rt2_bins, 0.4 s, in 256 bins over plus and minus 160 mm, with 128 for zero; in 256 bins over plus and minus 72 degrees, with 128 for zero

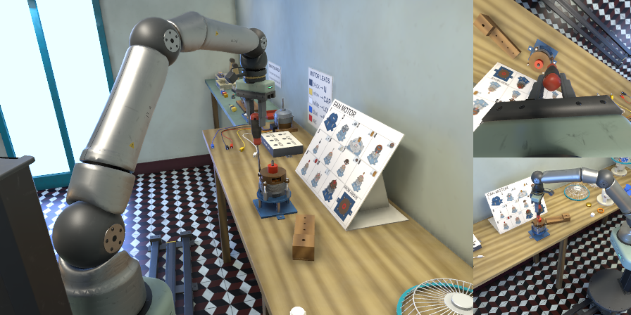R 628 -173 277, 0 0 -100, 48 88 0, 31. Base. Camera -439 -409 610, 89 25 -38, 25 -97 -7

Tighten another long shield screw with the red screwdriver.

0 130 128 128 128 128 43 205 128 128 128
